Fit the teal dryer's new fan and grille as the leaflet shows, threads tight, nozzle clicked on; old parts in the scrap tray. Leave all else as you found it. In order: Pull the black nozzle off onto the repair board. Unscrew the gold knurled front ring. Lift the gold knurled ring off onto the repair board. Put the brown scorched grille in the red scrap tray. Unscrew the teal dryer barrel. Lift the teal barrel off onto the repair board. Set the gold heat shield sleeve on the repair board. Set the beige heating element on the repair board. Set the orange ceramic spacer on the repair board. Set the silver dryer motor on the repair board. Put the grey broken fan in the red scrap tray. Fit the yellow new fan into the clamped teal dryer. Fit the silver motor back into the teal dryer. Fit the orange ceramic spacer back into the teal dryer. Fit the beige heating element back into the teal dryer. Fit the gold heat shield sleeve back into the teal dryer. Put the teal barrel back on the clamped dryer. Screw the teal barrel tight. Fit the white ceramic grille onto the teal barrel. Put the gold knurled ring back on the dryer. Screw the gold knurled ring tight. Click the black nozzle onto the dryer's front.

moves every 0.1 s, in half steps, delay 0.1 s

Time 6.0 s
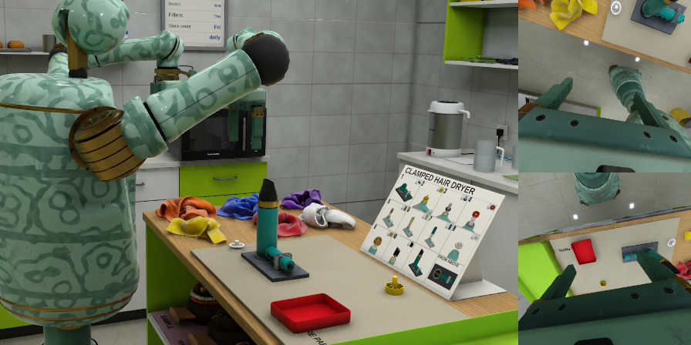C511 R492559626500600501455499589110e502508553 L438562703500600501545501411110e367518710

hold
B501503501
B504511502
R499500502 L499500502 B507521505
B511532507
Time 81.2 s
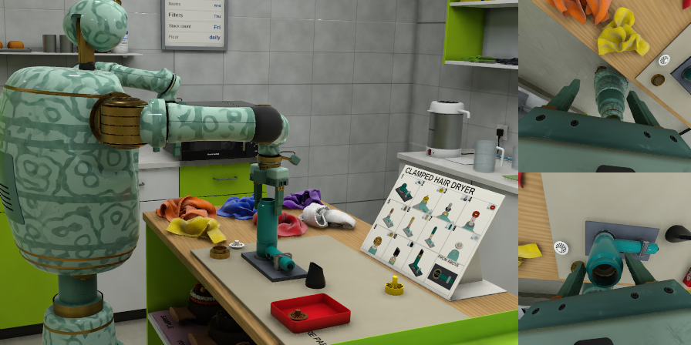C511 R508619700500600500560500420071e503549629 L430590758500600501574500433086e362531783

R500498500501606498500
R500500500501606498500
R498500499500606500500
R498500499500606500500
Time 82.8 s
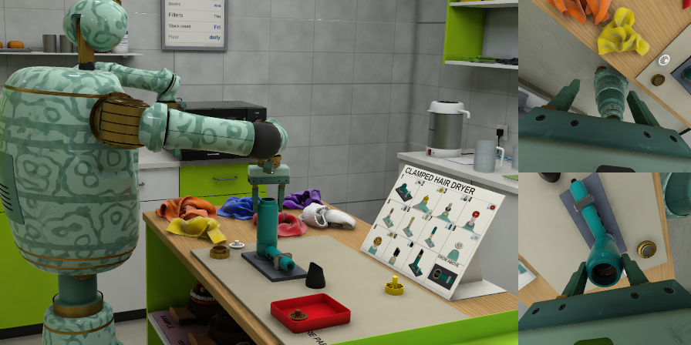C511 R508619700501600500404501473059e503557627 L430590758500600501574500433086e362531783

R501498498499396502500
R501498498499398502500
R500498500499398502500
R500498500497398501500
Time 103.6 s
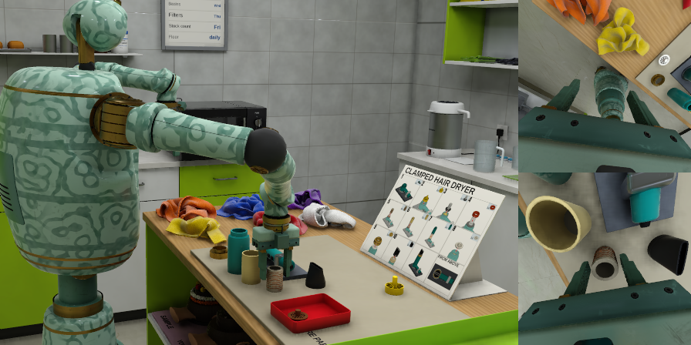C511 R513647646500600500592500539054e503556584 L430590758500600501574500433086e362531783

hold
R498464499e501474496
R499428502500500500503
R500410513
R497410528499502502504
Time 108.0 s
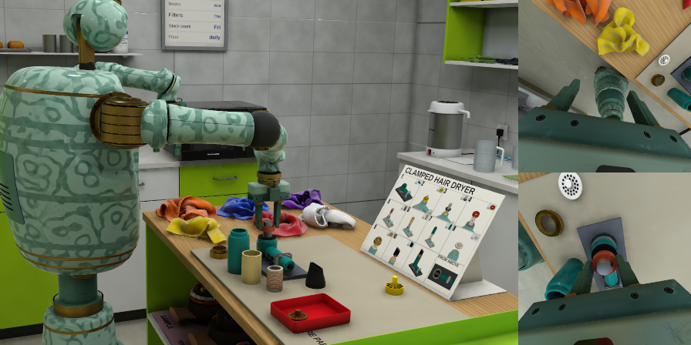C511 R508630700500600500592500540042e502552631 L430590758500600501574500433086e362531783

R504436476
R513452449
R520468422
R526482405499502502500
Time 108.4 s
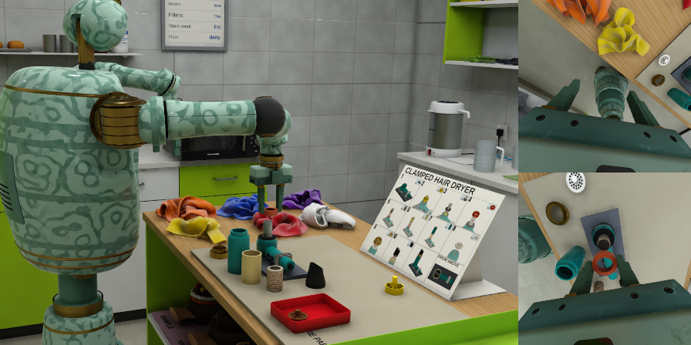C511 R510617693501600500592499540042e504543624 L430590758500600500574500433086e362531783

R527494397
R527504397
R527514395
R526522399
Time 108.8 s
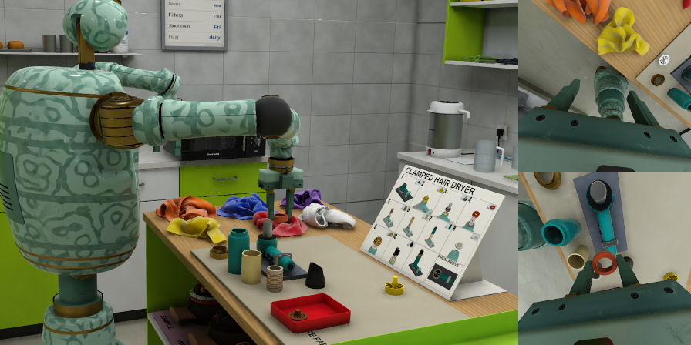C511 R517617671500600500592500539042e507541604 L430590758500600500574500433086e362531783

R525532401
R526540405
R524550411
R521560419
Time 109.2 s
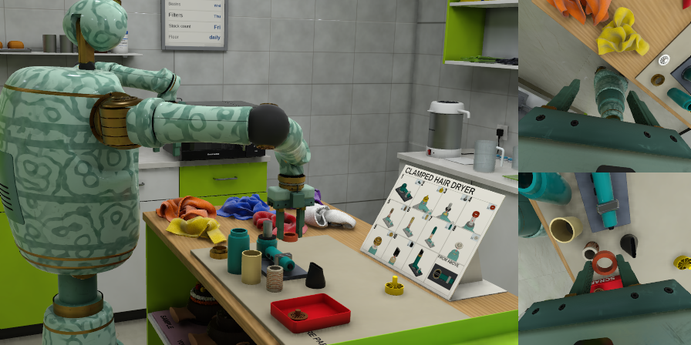C511 R523624650500600500592500539042e505543586 L430590758500600500574500433086e362531783

R518572430
R515582444
R510586463
R505584479
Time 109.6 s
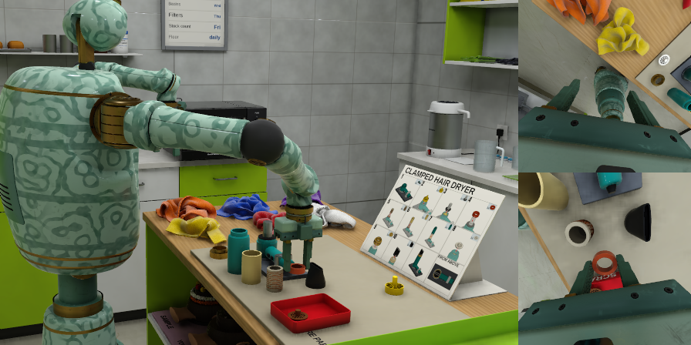C511 R527641636500600500592500539042e502550577 L430590758500600501574500433086e362531783

R501564492
R501540498
R500522500
R497512501
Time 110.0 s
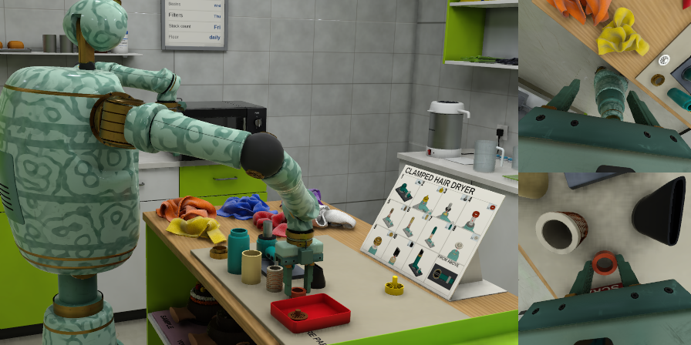C511 R527654634500600500592500539042e502557579 L430590758500600501574500433086e362531783

R500506500
hold
R500502500
hold
R500502500499500502514
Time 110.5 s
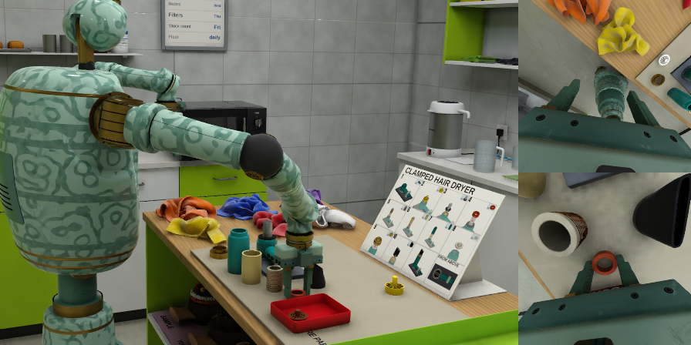C511 R527654634501600500592500539042e502558580 L430590758500600501574500433086e362531783

hold
R500500500500500500500
R498496499
hold
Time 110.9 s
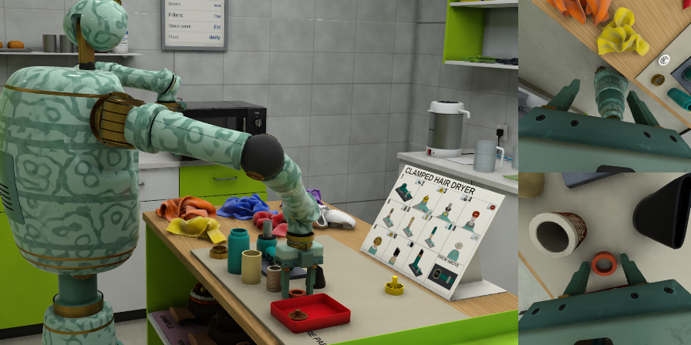C511 R527655634500600500592500539056e502558580 L430590758500600501574500433086e362531783

hold
hold
R500482500
R499458502
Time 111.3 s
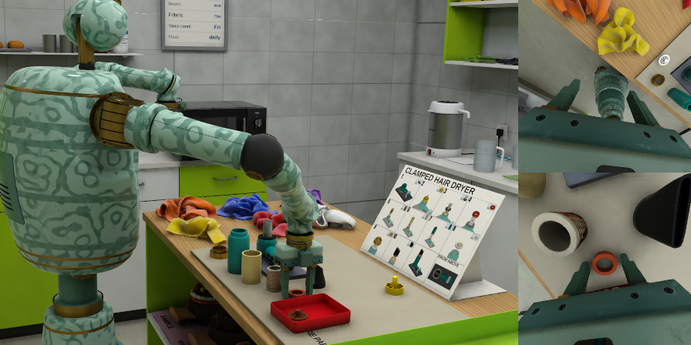C511 R527655634500600500592500539056e502558580 L430590758500600501574500433086e362531783

R497426509
R493404521e501450490
R488402540
R484408560499500502497
